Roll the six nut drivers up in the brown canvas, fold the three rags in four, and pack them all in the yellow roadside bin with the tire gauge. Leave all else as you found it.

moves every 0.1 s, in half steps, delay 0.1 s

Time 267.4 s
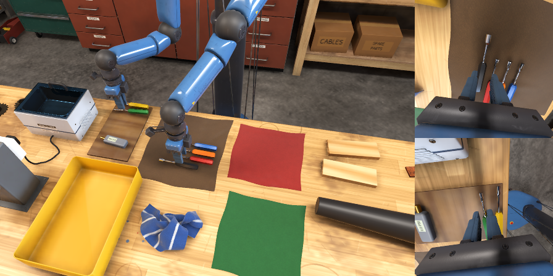C551 R403719471500600500514500599017e455671531 L468720403500600500525500597029e514625458

R500500500500500500505
R504500505 L506494499
R510498509500502500500 L517488499
R514498511500504500500 L523486503
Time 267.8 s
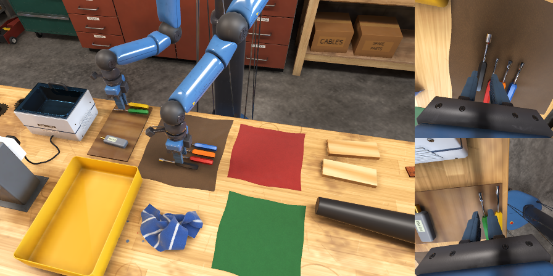C551 R404719472500600500515500599022e456671532 L470719402500600500525500597029e518631460

R514498511 L524484505
R516500512500504500504 L527480501
R521500517500506500500 L538474501
R525500522500506500504 L552472499
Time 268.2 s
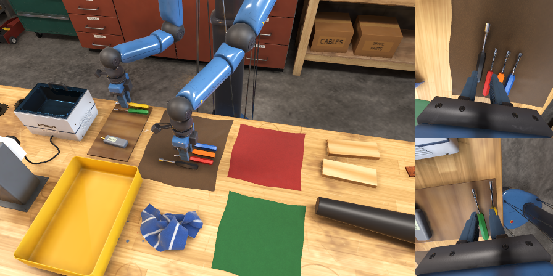C551 R408719475500600500518500598026e459672535 L476714403500600500525500597029e525642465

R528500525500506500500 L576482495
R526498519500506500500 L595494493
R516498511 L602498493
L601498491
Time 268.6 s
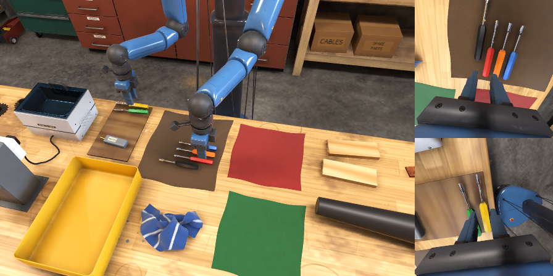C551 R413719479500600500522500598030e463671540 L495711401499600500525500597029e536652470

L600498489
L598498490
L599498492
L585498493
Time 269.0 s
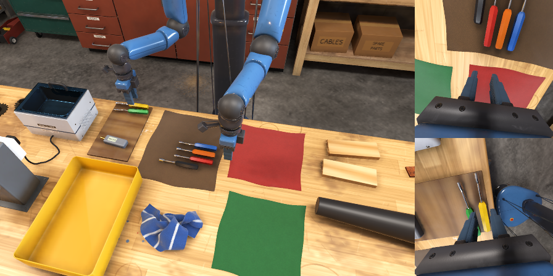C551 R412719478500600500522500598030e463671540 L517711399499600500525500597029e547657473

L545498498
L510498498
hold
hold
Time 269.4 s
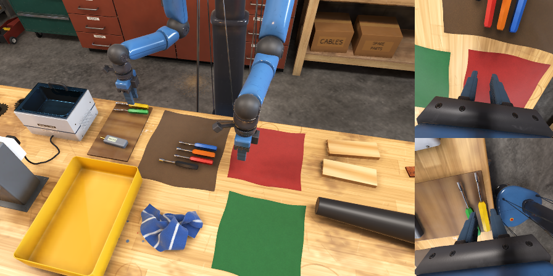C551 R413719479500600500522500598030e463671540 L523711398500600500525500597029e550658473

hold
R500510500
R502520499
R502524499
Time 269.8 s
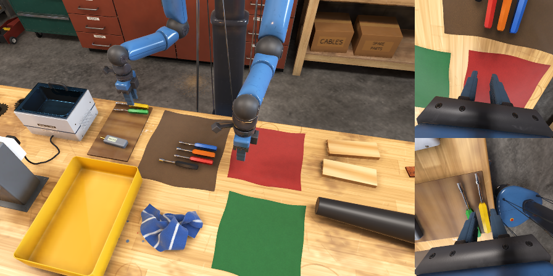C551 R412722478500600500522500598030e463671540 L523711398500600500525500597029e550658473

R500524500
R498524501 L500500500
R500524500
R500514500
